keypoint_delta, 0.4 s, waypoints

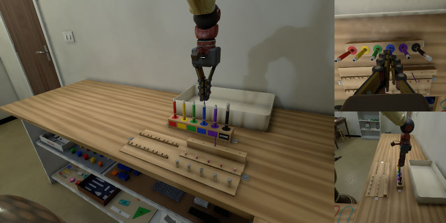R 130 271 679, 0 100 0, 85 0 -53, 2. Base. Camera 436, -3 44 90, 100 7 0

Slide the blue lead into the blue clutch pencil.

R500511500503499498496499503 B500500500
